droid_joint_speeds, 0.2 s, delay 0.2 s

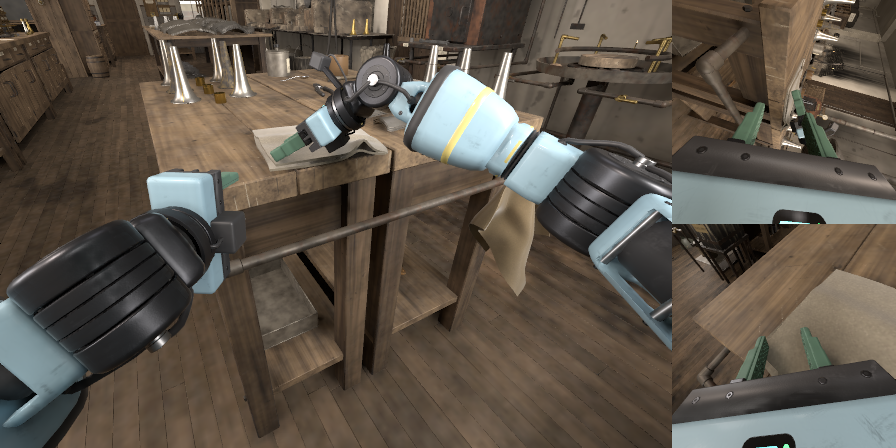R joints 130 39 -70 64 -80 53 -25, 800 -236 876, 62 56 -55, 68 -73 3, 46. L joints 113 12 -66 108 -164 69 146, 633 -96 882, 82 -51 -25, 20 -14 97, 54. Torso joints 170. Camera 268 -43 1080, 73 -41 -55, -49 -87 0

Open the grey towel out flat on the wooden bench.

[-0.04, 0.01, 0.00, 0.03, -0.01, -0.03, 0.00, 0.58, 0.00, 0.00, 0.00, 0.00, 0.00, 0.00, 0.00, 0.51, 0.000]
